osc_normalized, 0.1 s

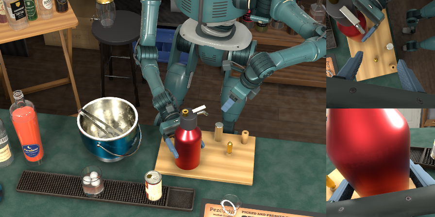R 586 110 83, 66 71 -26, 73 -68 0, 90. L 499 220 271, -8 -41 -91, -98 22 -1, 68. Base. Camera 1748 482 1467, -67 -27 -70, -36 93 -1

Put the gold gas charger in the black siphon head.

[0.000, 0.000, 0.000, 0.000, 0.000, 0.000, -0.53, -0.002, 0.018, -0.088, -0.076, 0.003, 0.275, -0.24, 0.000, 0.000, 0.000]
